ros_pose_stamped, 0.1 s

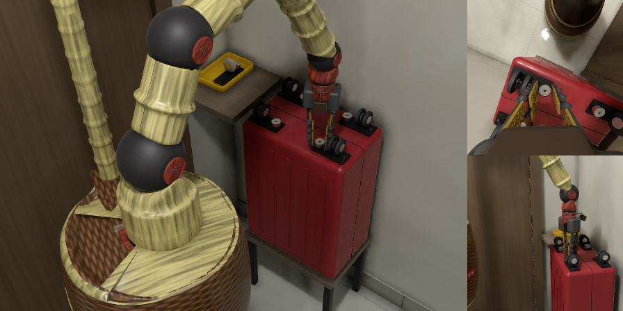R 549 250 34, 0 0 -100, -80 60 0, 31. Camera -135 -844 1206, 26 67 -69, 91 -41 -5
pose: {position: {x: 0.5492, y: 0.2503, z: 0.0336}, orientation: {x: -0.445, y: 0.896, z: -0.001, w: 0.000}}
gripper: {position: 0.0309}

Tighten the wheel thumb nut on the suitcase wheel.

pose: {position: {x: 0.5493, y: 0.2502, z: 0.0347}, orientation: {x: -0.658, y: 0.753, z: -0.001, w: 0.000}}
gripper: {position: 0.0311}
